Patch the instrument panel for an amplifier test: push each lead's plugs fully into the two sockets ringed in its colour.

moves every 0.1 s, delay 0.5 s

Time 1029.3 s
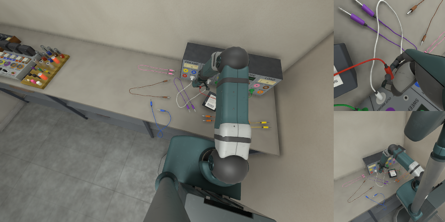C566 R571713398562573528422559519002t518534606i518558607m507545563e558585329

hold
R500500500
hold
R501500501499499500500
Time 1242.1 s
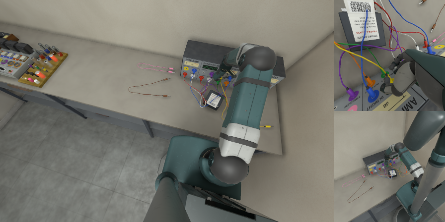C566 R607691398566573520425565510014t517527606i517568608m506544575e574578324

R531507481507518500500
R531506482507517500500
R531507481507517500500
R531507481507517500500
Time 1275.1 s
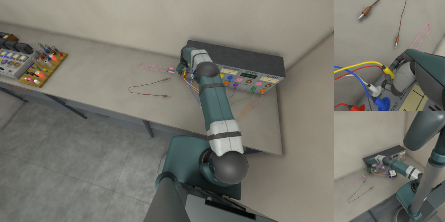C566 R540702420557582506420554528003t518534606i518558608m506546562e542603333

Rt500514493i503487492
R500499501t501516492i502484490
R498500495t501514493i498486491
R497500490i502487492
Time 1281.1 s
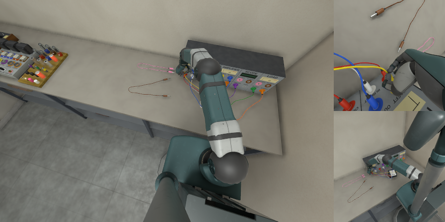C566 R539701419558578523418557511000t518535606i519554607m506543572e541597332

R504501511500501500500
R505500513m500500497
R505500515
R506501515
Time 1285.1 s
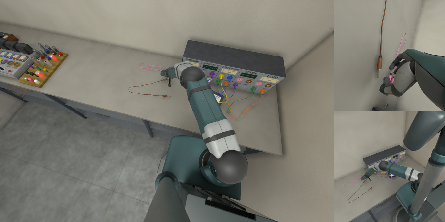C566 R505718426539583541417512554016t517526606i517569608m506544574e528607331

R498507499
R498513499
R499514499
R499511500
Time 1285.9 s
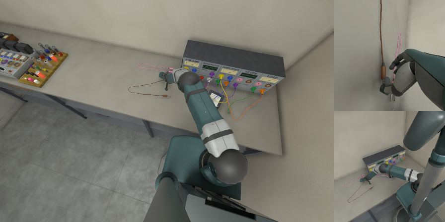C566 R500725426533583544420500559016t517526606i517569608m506544574e526615330

hold
Rt500505500i500495500
hold
Ri500495500
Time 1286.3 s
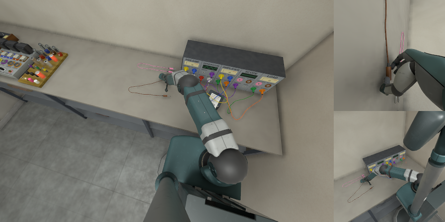C566 R500728426533583544420500559016t517526606i517569608m506544574e526618330

Ri500495500
Ri500495500
Rt500502500i500495500
Rt500503500i500499500
Rt501502498i501497498
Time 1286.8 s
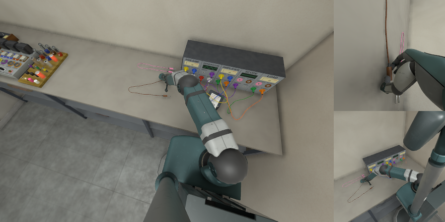C566 R500728426533583545420500559010t517529606i517565608m506544574e526619330

Rt501508496i502491495m500500497
Rt502513492i503486491
R500500500t501510495i502490495m500500497
Rt501508497i501493498m500500497
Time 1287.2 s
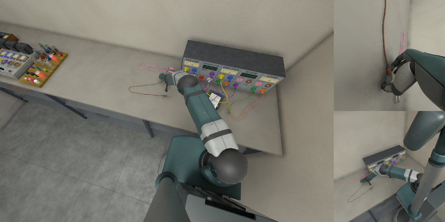C566 R500728427533583545420500559006t517531607i518561608m506544574e526618330

Rt500507497i500494498m500500497
Rm500500497
Rm500500497
hold
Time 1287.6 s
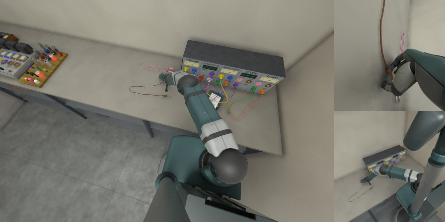C566 R500728426533583545420500559003t518533606i519558606m506544571e526619330

Rm500500497
hold
R500495500m500500497
R500488501
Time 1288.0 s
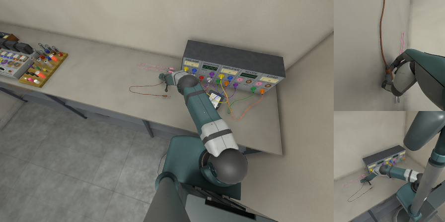C566 R500728426533583545420500559003t517533606i518559607m506544568e526619330

R500481501
R500477501500500499500t501506496m500501499
R501471500499498497500
R502466497499495495500
R506460488499494492500t501507496i501493497
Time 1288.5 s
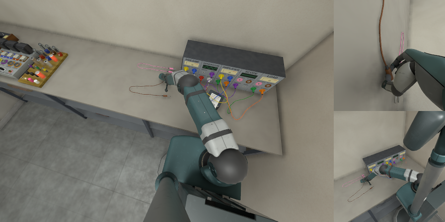C566 R500727426533583545420500559003t517533606i518559607m507544564e526618330

R511459478498493491500t501506496
R516461469498492491500t500507496
R520466462498492490500t501509495i502491496
R523469460498492490500t501511494i502490495
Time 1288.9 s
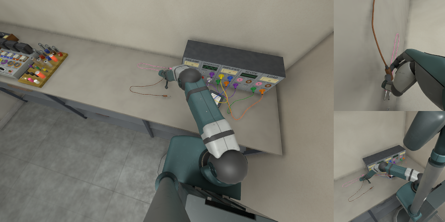C566 R500716426534583545418502558004t518533606i518559607m507545563e526609330

R525471460498493491500t501512493i502488494
R530474463497494491500t501514492i502487493
R536476466497495491500t502516491i503485492
R543480472497496491500
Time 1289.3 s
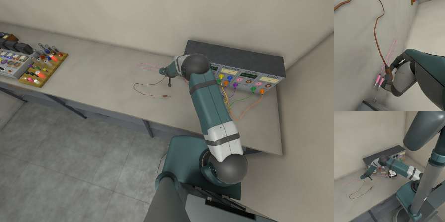C566 R505700416539579548413514548004t518533606i518559607m507545563e528588327

R548483478497498491500t502517490i502484491
R552486483496499491500
R554488487496500491500
R555489488496500492500
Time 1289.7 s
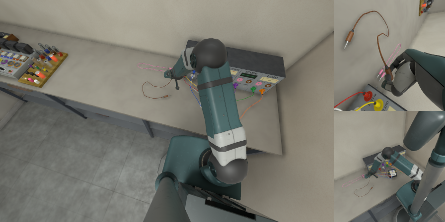C566 R516688400544574550412526539003t518533606i519558607m507545563e532568319

R556489489496501492500
R556489488496501492500
R555489488496501493500
R555489489496501493500
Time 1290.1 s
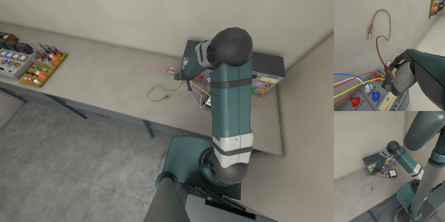C566 R535681391552570549415539534003t518534606i519558608m507545563e540557312

R555491489495501493500
R556493489495501494500
R556496489495501494500
R556500489494501495500
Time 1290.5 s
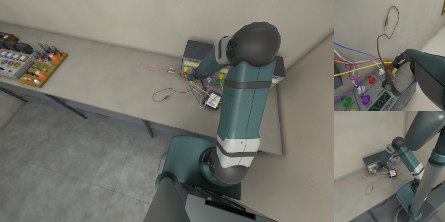C566 R557676386559567545419550532003t518534606i519558608m507545563e550552308

R557503489494501495500
R556506490494501495500
R556509490494500496500
R555510490494500496500
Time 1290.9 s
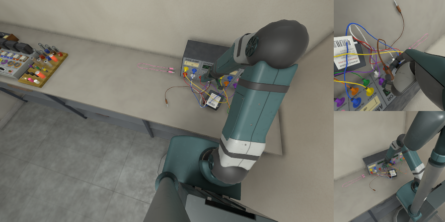C566 R580672381566564540425559530003t517534606i519558608m507545563e559549304

R556510490495500497500
R555510492495500497500
R555512493494499497500
R554516497494498498500
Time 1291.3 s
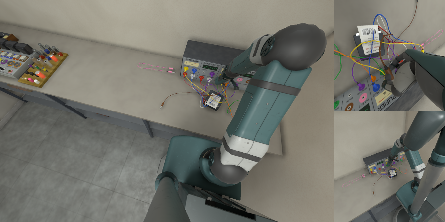C566 R603674377570562534429566525003t517534606i519558608m507545563e568550304

R552519503494497498500
R549523509495496499500
R545526515496496499500
R538529519497498499500
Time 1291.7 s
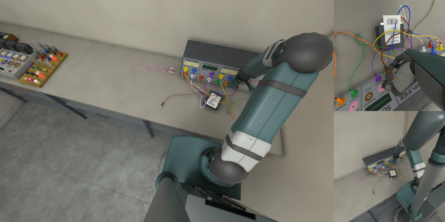C566 R626678373573562529432571519003t517534606i519558608m507545563e579556306

R530530520
R519527518
R509522515
R502513509t503515492i502486492
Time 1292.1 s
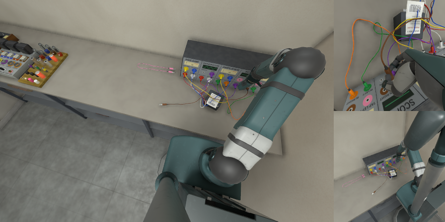C566 R647687376573563527433574509003t517534606i519558608m507545563e591568309

Rt503511494i501490494m500501499
Rt502508496i500493496
Ri501493497
hold
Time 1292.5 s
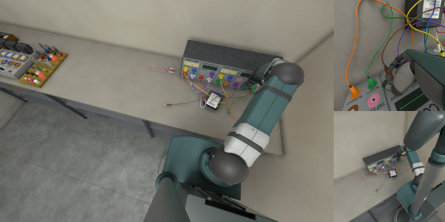C566 R658699383573563527433574507003t517534606i519558608m507545563e598586315

hold
hold
R500500503497499502500
R501499506495498503500
